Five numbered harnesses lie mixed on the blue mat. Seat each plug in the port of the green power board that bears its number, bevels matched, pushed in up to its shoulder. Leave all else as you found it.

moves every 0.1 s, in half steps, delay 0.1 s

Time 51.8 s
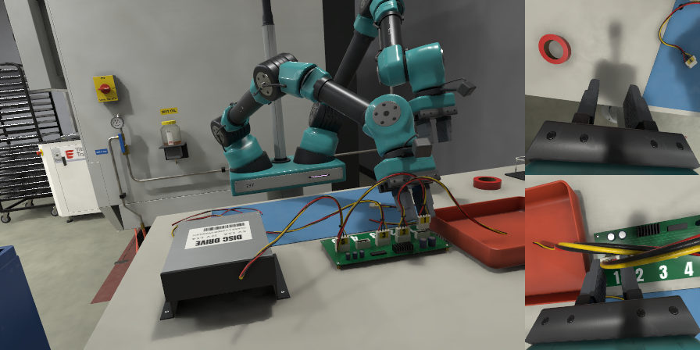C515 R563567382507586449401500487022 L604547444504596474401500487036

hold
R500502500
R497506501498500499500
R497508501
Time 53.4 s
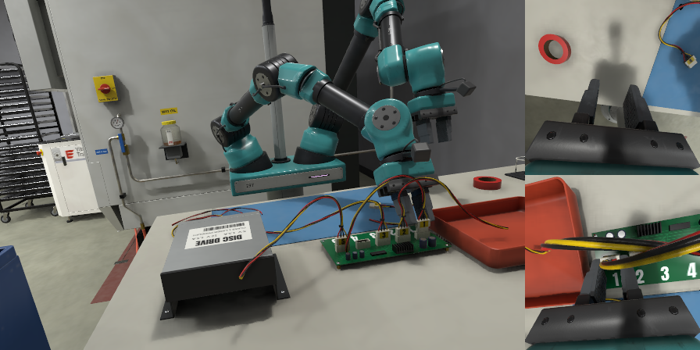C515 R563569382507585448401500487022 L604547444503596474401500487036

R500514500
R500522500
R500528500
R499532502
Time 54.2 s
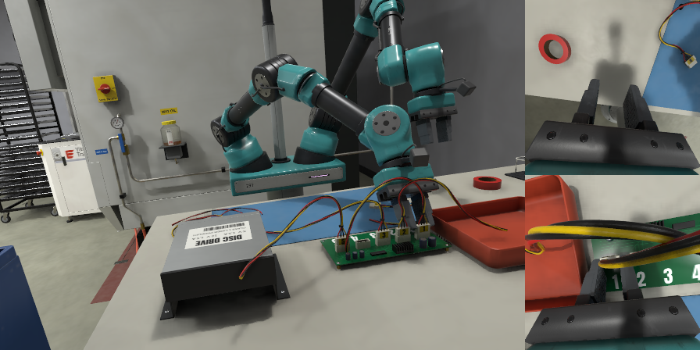C515 R563571381507584446401500487022 L604546444504596474401500487036

R499524502
R499516502
R499506502
R500496500
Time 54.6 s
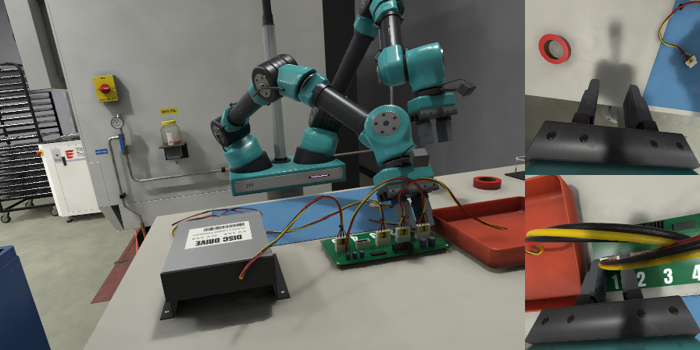C515 R563571381507585447401500487022 L604547444504596474401500487036

R500494500
R500494500500500500510
R500496500500500500505 L502500501
R500500500
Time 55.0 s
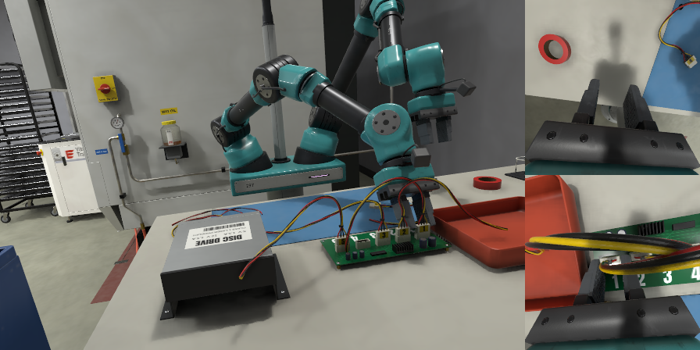C515 R563570381507585448401500487029 L604547444503596474401500487036

L500500500
hold
hold
hold
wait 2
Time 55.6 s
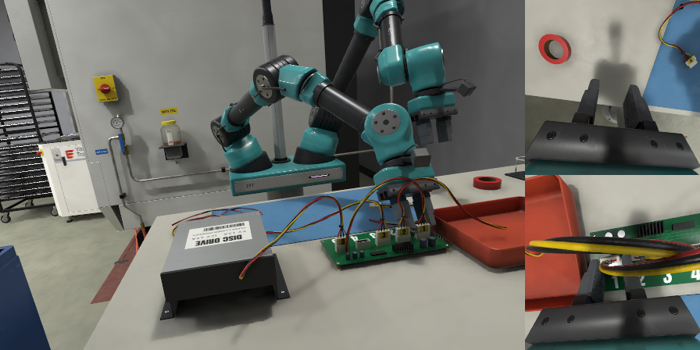C515 R563571381507586449401500487027 L604547444503596474401500487036

hold
R499494506 L490502497507494504500
R498488512 L477506492515488511500
R496478519 L465510489521484516500
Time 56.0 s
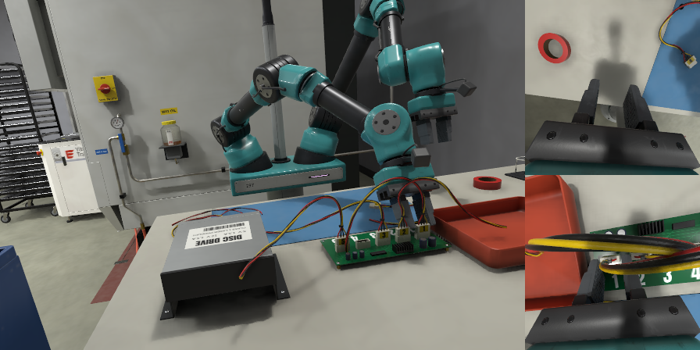C515 R563570382507586449401500487027 L604547443503597475401499485036

R496472523500500500509 L460512486524480518500
R487464523 L455512486527480518500
R475460520 L454512483526480519500
R451460530 L456512484526480519500
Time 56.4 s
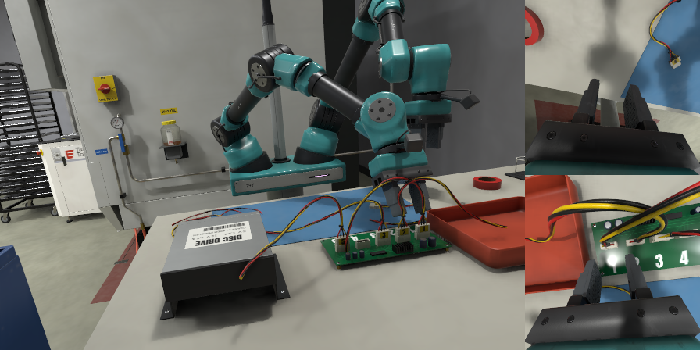C515 R561564387507585449401500487036 L595549440492599492405490471036

R428466546 L454514483528478520500
R415472553 L457512482526478519500
R414478554 L458514481526480519500
R415482553 L457514482526480519500
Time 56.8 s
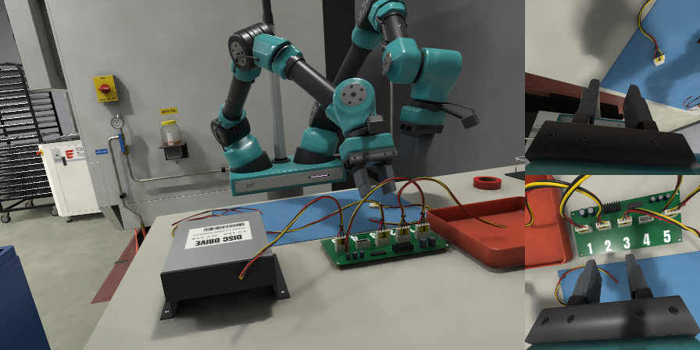C515 R547556395507585448401500487036 L585552437477597509413484453036

R411482555 L457516482526478519500
R414484554 L460514482524480518500
R412484553 L460516482526480519500
R415486553 L460516482526480519500
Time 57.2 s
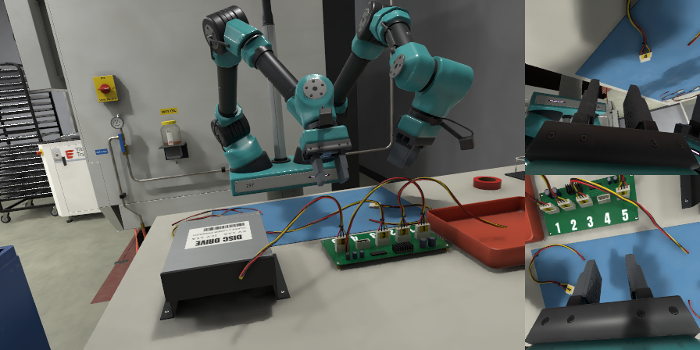C515 R528552407507585448401500487036 L576555432461589522425483437036

R414486554 L463518481526478519500
R411486555 L463520481526478519500
R414486554 L463520481526480519500
R419488548 L463524481526480519500
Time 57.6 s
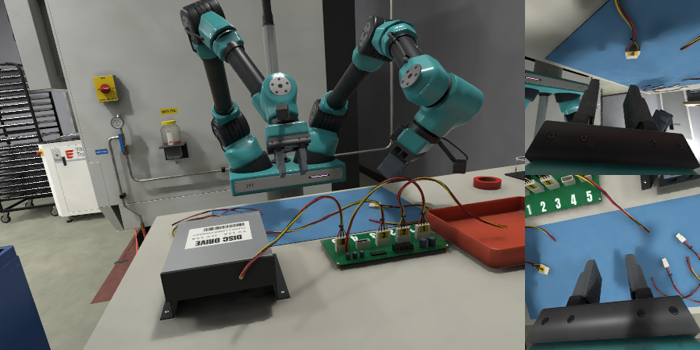C515 R509549419507585448401500487036 L568559428444577531439486422036

R431490541 L468526484526478519500
R447492532 L476528486525478521500
R464494523 L485530489525480521500
R482500511 L495526493518486513500
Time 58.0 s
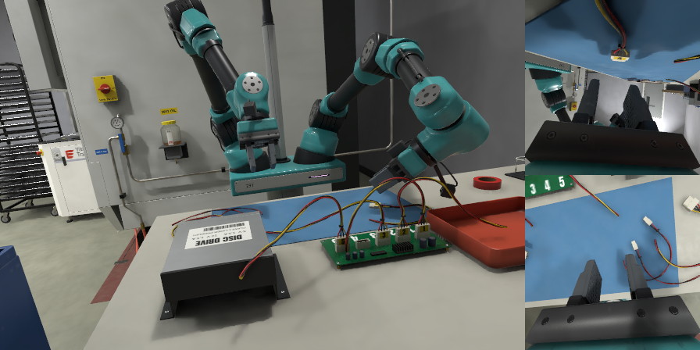C515 R494546428507585448401500487036 L560565424428560534454495412036

R494500503 L498518496509490508500
L499508497504494505500
L500502500
R500500500
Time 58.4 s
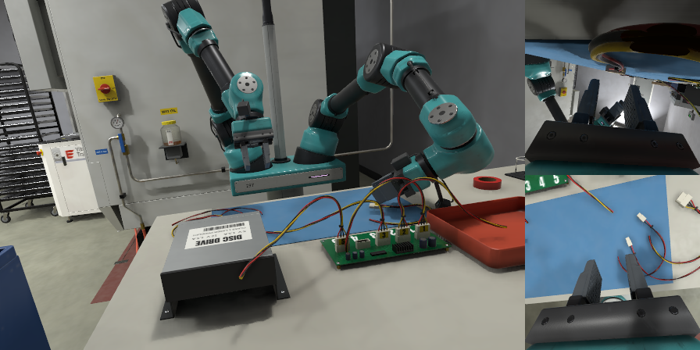C515 R492546430507586449401500487036 L560569423421551533461500408036

hold
hold
L500506500500502500493
L502512501
L501516503500502500500
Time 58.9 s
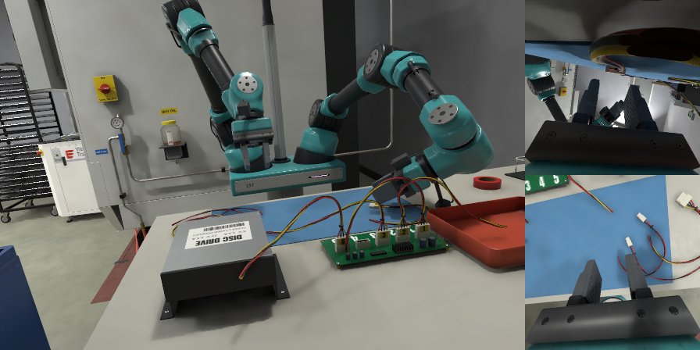C515 R492546430507586449401500487036 L560569423421552534461500408033

L499516502
L500514500
L500510500
L500506500
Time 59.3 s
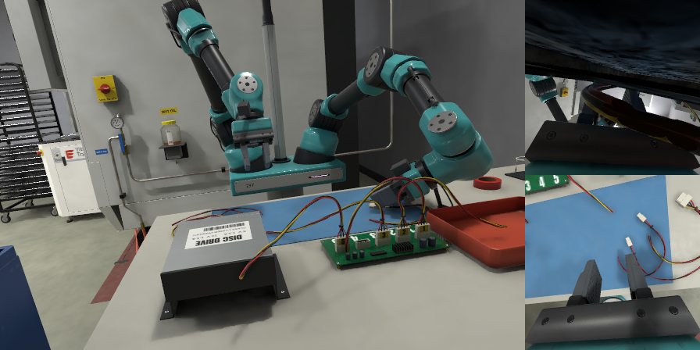C515 R492546430507586449401500487036 L560572424421551534460500408029

hold
L500502500500500500471
hold
hold
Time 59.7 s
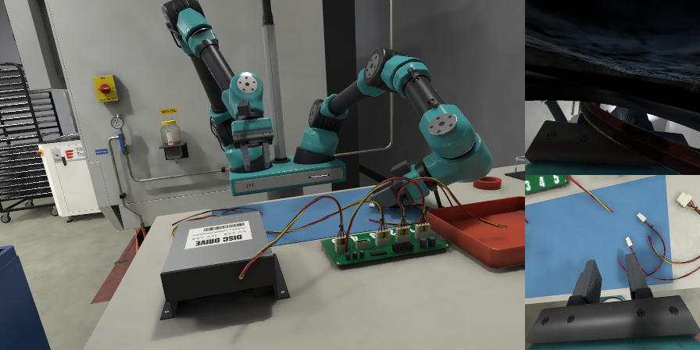C515 R492546430507586449401500487036 L559573424421551534460500408025

hold
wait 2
L502492501
L502480501501502498500
L498466499494504494500
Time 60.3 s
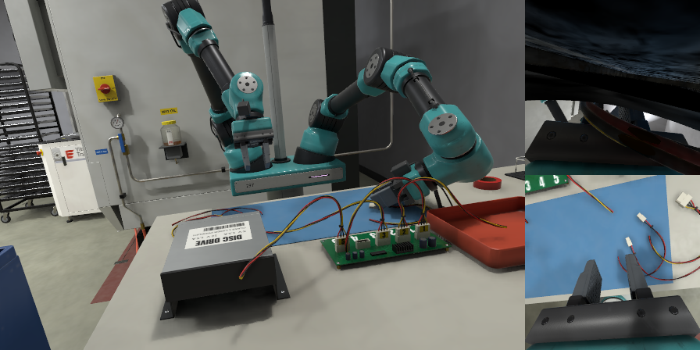C515 R492546430507586449401500487036 L560573424421551534460500408022

L495462497485508489500
L491464492478512485500
L486466488476516482500
L482474483474516481500
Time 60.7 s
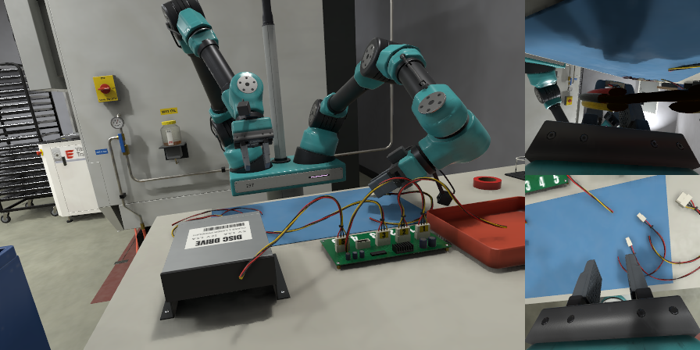C515 R492546430507586449401500487036 L559565423428560533454494411022

L479478476474516481500
L479486472474516481500
L478490469472516480500
L478494469472516480500
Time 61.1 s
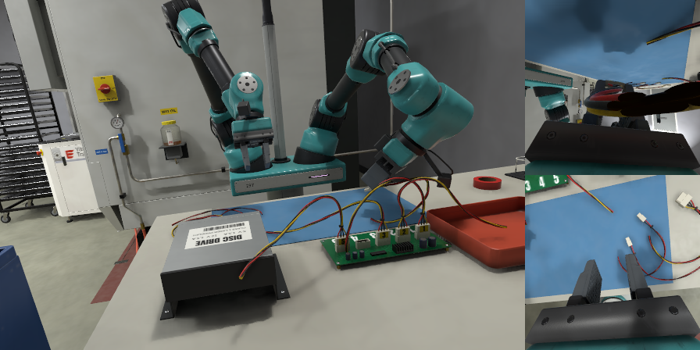C515 R492546430507586449401500487036 L555560418442576528442485420022

L477496468474516481500
L477498468471516481500
L479502468471516481500
L478502467474516481500
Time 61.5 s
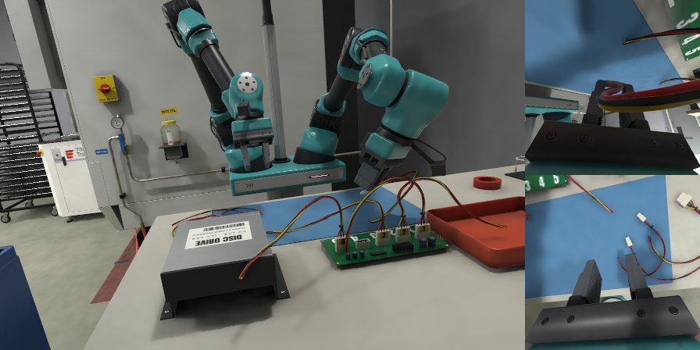C515 R492546430507586449401500487036 L550559411457589518430480432022

L478504467474516481500
L480504466472514480500
L480506463472516480500
L479506465473516482500
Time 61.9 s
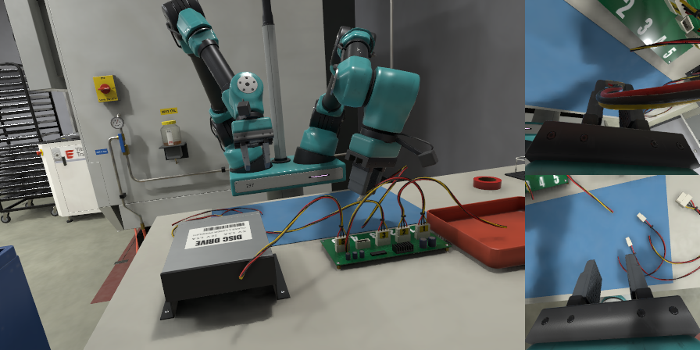C515 R492546430507586449401500487036 L545560403473596503419479445022

L481508464473516482500
L481508464472516480500
L484510463472514480500
L484510463471516481500
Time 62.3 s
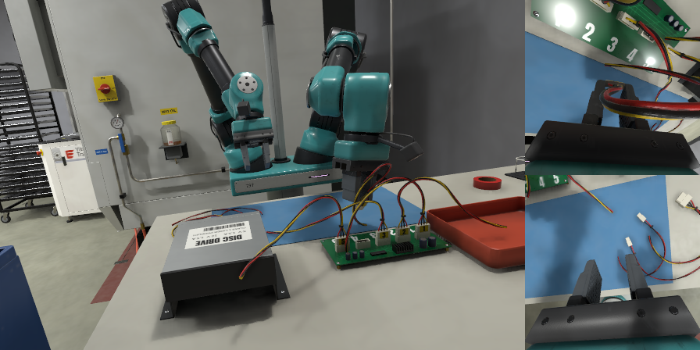C515 R492546430507586449401500487036 L541561395487598487410482460022

L483512461471516481500
L488514461472516480500
L491516460472516480500
L497516461472516480500
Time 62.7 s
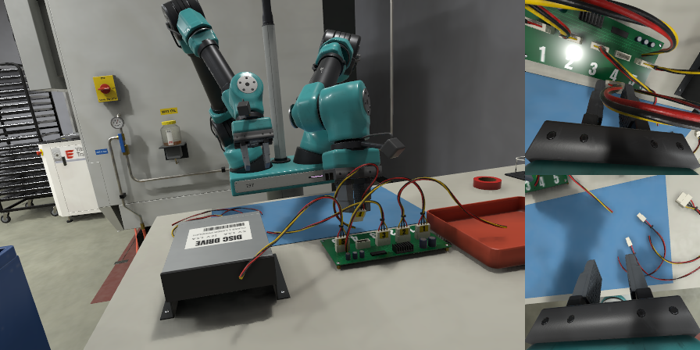C515 R492546430507586449401500487036 L538563387498595468404490475022

L501518466473514482500
L502518476479510488500
L502514485488506493500
L502508492495504497500
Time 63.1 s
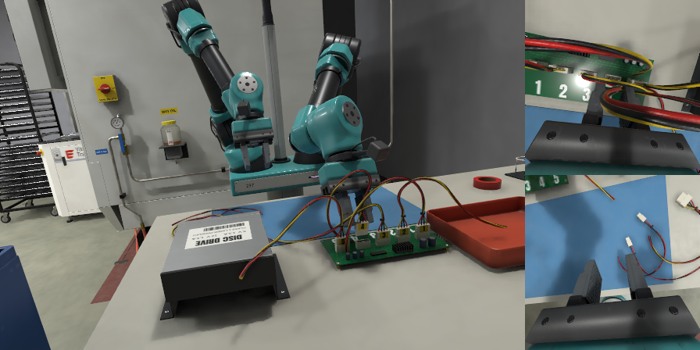C515 R492546430507586449401500487036 L537567379506587451401499486022

L502502497
hold
hold
hold
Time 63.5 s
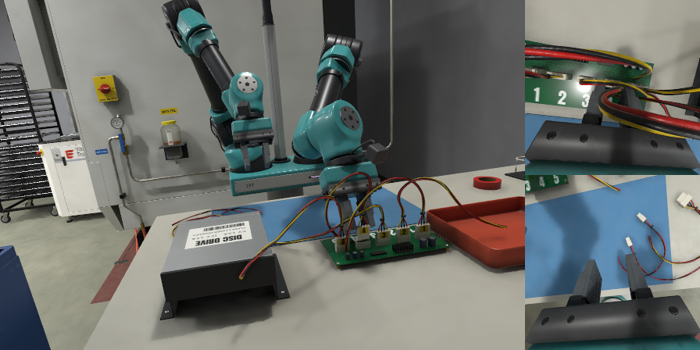C515 R492546430507586449401500487036 L537568378506586449401500488022

hold
L499502502
L499504502
L499506502
hold
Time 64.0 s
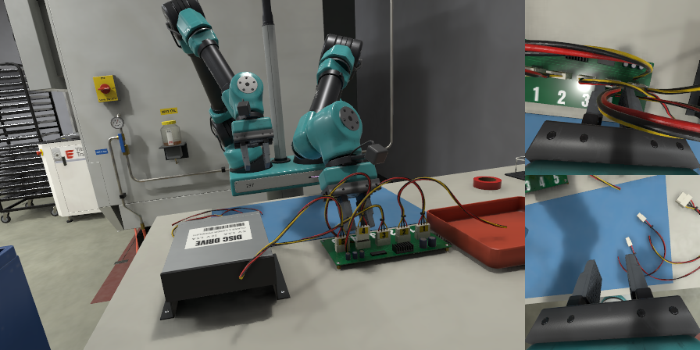C515 R492546430507586449401500487036 L537568379506586449401500488022

L500504500
L501504498
L501506498
L499504497
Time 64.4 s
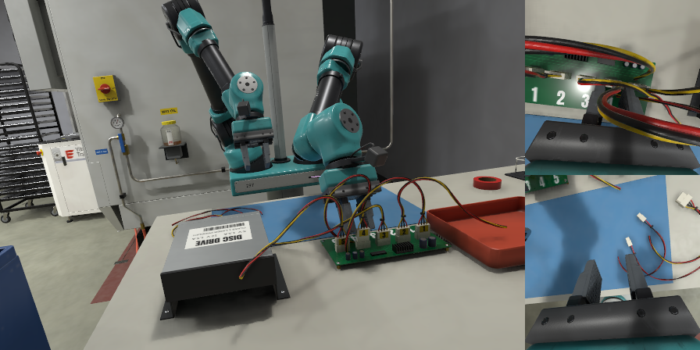C515 R492546430507586449401500487036 L537569379506586449401500488022

L499506497
L501506498
L501506498
hold
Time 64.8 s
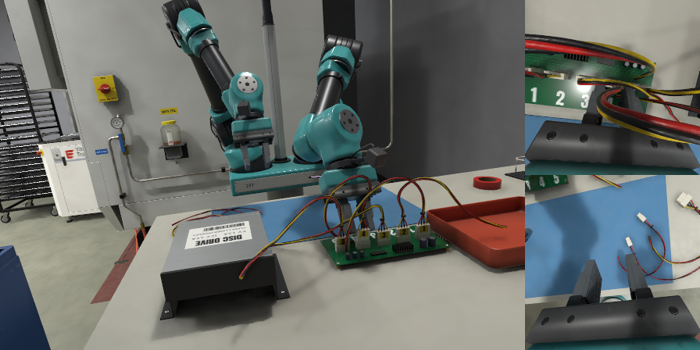C515 R492546430507586449401500487036 L537569379506586449401500488022

hold
L500514500
L500522500
L502528501
L502532501
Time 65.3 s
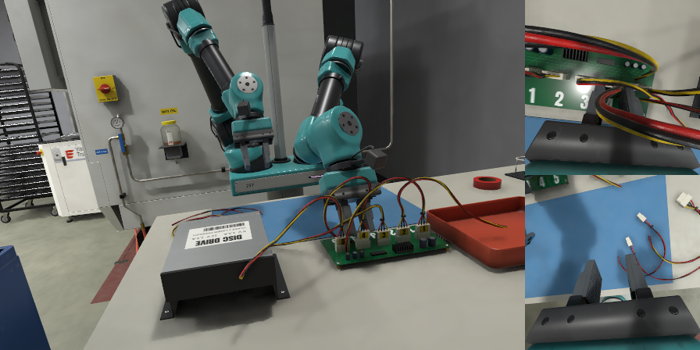C515 R492546430507586449401500487036 L537570379506585448401500488022

L502534501
L501536503
L501534503
hold
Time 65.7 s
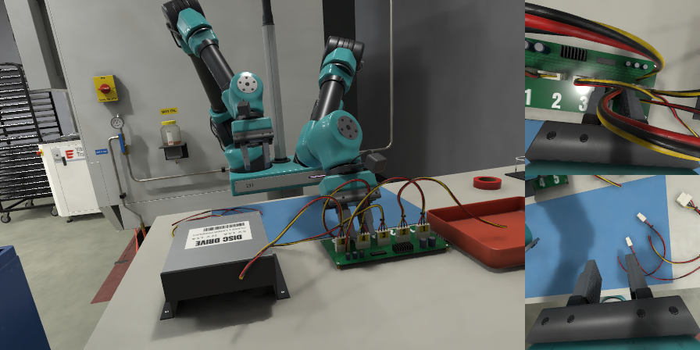C515 R492546430507586449401500487036 L537572379506584447401500488022

L502524501
L502516501
L502504501
L500494500
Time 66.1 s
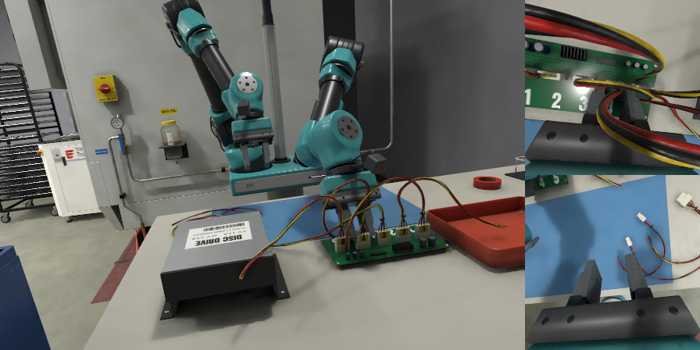C515 R492546430507586449401500487036 L537572379506585448401500488022

L500492500
R500500500 L500494500500500500510
L500496500498500499505
L502500501
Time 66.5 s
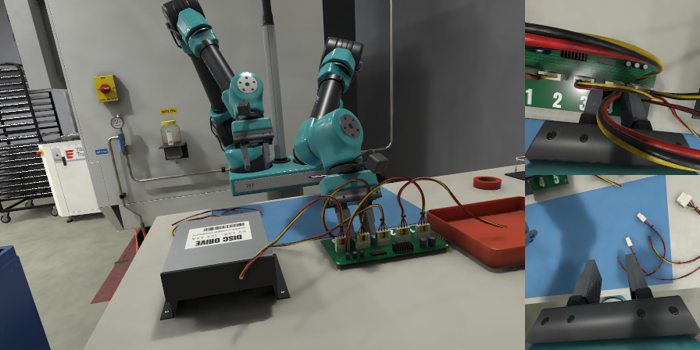C515 R492546430507586449401500487036 L537571378506586449401500488030

hold
hold
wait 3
L498496503
L499488511
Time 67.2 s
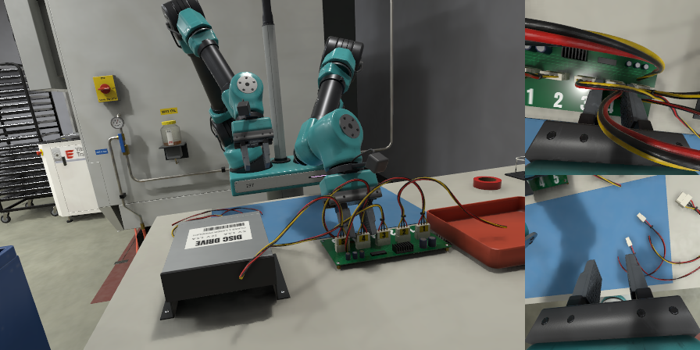C515 R492546430507586449401500487036 L538571379506586449401500488027

L498478520
L498470529500500500540
L495466541500500500540
L494464552500500500540
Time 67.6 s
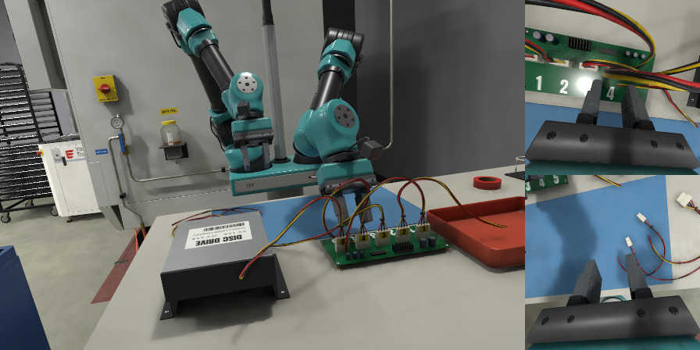C515 R491546430507586449401500487036 L537566384506585448401500488035

L493456569500500500540
L493452577502500501540
L494460563502500501536
L495476541
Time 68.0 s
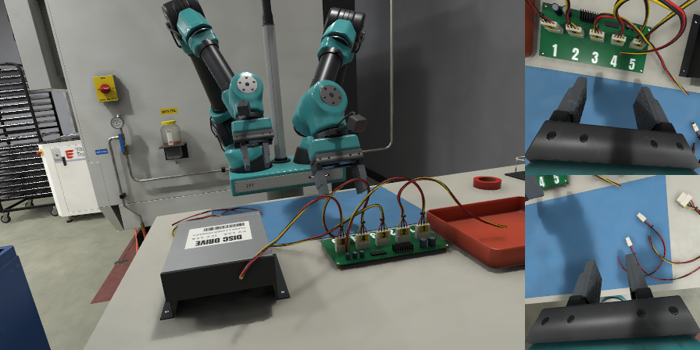C515 R492546430507586449401500487036 L535556399506585448401500488071

L497488521
L499496506
hold
hold
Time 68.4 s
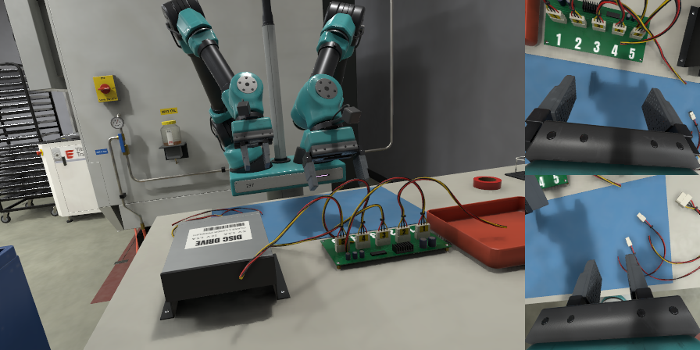C515 R492546430507586449401500487036 L534554403506586449401500488093

L500500500
hold
hold
hold
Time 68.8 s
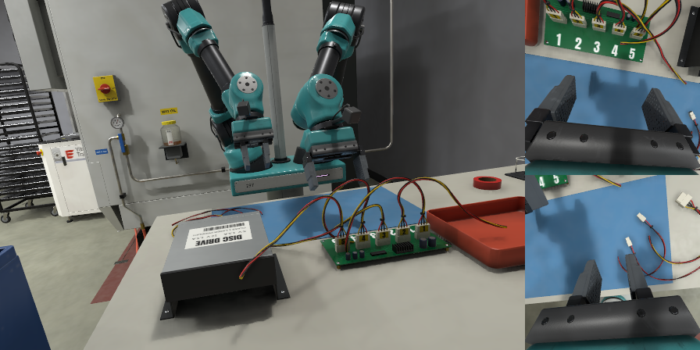C515 R492546430507586449401500487036 L534554403506586449401500488093

hold
hold
hold
hold
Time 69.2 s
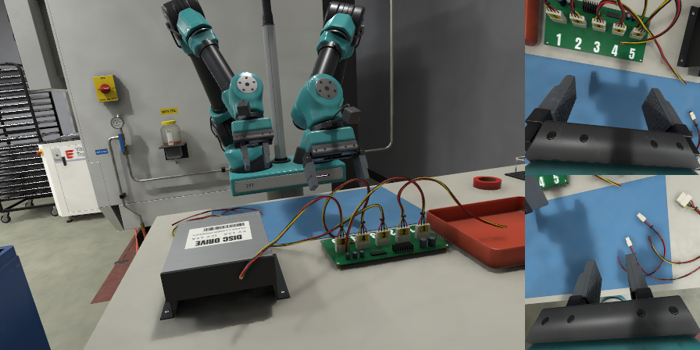C515 R492546430507586449401500487036 L534554403506586449401500488093

done
